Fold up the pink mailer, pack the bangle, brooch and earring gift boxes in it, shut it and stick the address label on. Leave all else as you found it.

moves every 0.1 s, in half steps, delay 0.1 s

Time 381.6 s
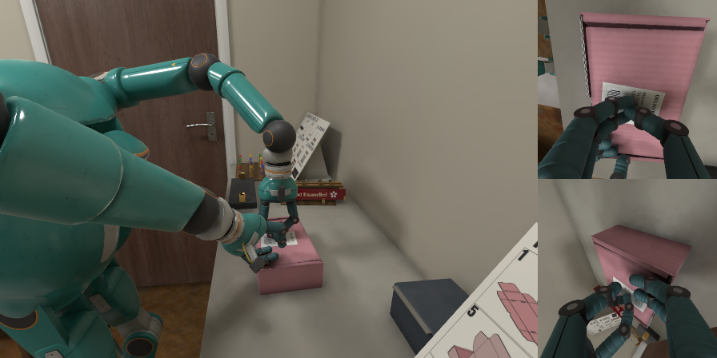C519 R502583376550566556426566488013t500483645i512511645m488516646e451502285 L504584394497600496599504516000t500504641i512499644m488499644e461492444

Ri500511503 L474510503t500504502i500493503
Ri500512503 L483510513t500505502m500493503e500486506
Ri500512503 L501510518e500498506
R502508498i500513503 L523510517
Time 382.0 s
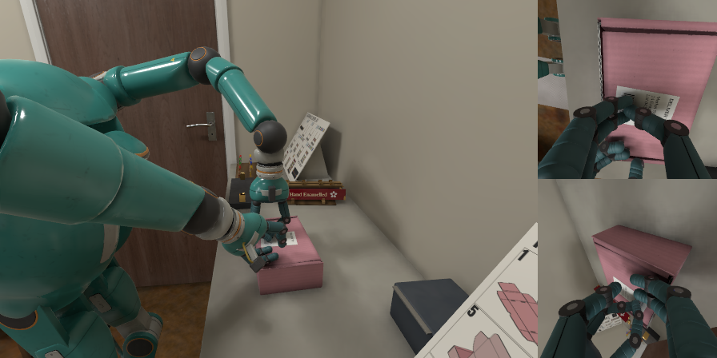C519 R502583376550566556426567488013t500483645i512512645m488516646e451502285 L499584394496600496599504516000t500504641i512498644m488498645e460488445

L541510516
Ri500513503 L549512514t500496499i500502500m500503499
L551514512t500484492i500514494m500515493
Ri500514503 L552516510t500475485i500522489m500525488
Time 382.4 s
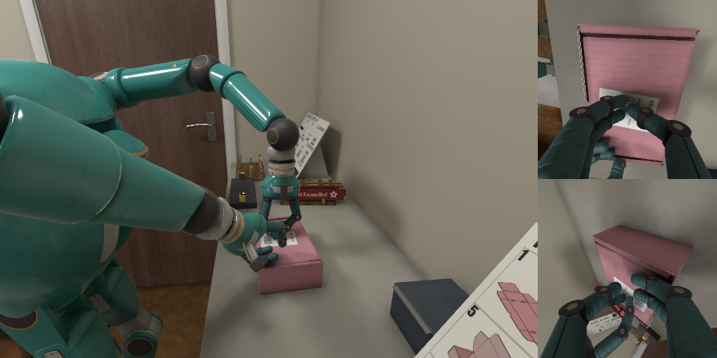C519 R502583376551566556427567488014t500483645i512513646m488516646e451502285 L507584397495600496599506516000t500506642i512492646m488492647e461493445

L542514502t500478486i500522489m500520489
Ri500515503 L524512491t500487492i500514494m500513494
L513512481t500494497i500508498m500507498
Ri500516504 L507512476t500499500i500502500m500502500
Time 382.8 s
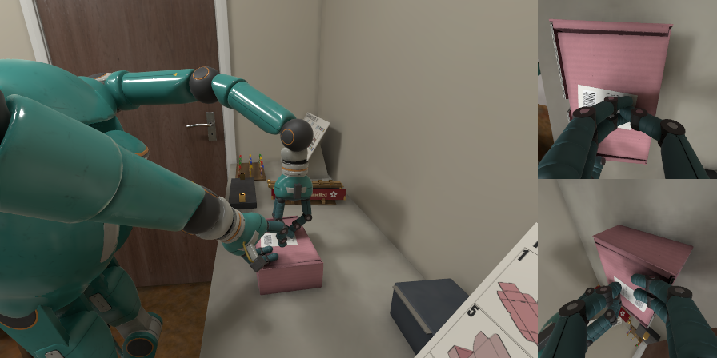C519 R502583376551566556427567488014t500483645i512513646m488516646e451502285 L514584397495600496599505516000t500499639i512499643m488499643e461500441

L493512478t500505502i500497502m500497502
L473512481t500507503i500495503m500495503e500478500
L459512486e502462510
Ri500516503 L450512492t500505502i500494503m500494503
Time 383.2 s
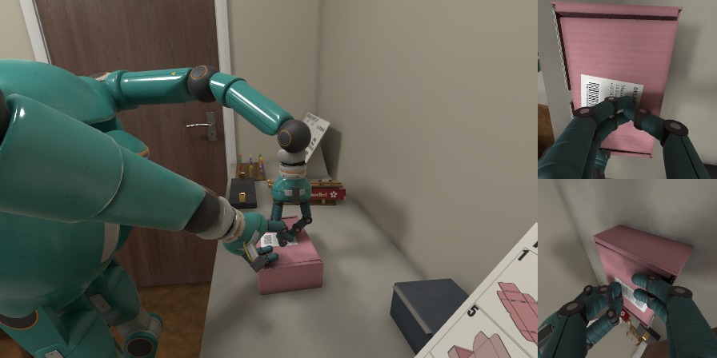C519 R502583376551566556427567488014t500483645i512514646m488516646e451501285 L511584393496600496599504516000t500503640i512499644m488499644e461499439

L450512494
Ri500517504 L450512494i500494503
L460510494t500504502
Ri500517504 L478510497i500493503m500493503
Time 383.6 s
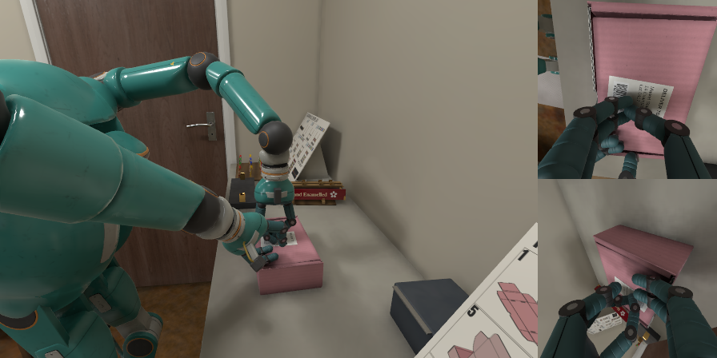C519 R502582376551566556427567488015t500483645i512514646m488516646e451502285 L501585391496600496599504516000t500504640i512499644m488499644e461491442

hold
Lt500505502
Li500493503
R500502498t500491500i500527502m500509500 L496498500t500508503i500490504m500490504
R500486498t500483500i500538500m500517500 L496476500t500520504i500478505m500478505e496478500
